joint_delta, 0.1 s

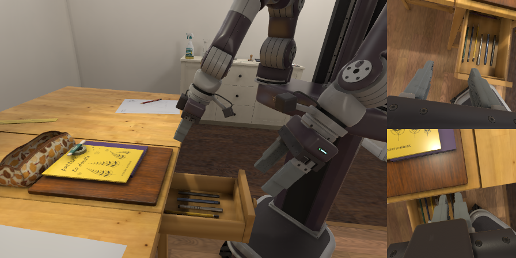R joints -7 7 63 72 -38 30 84, 488 -206 214, 25 -28 -93, -70 -71 3, 13. L joints -6 11 45 94 73 19 73, 488 74 242, 36 -36 -86, -70 -71 0, 60. Torso joints 623. Camera 821 219 492, -61 -67 -43, -76 65 6

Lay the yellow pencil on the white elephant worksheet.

R427566485435511534553500 L572504440537414539525500
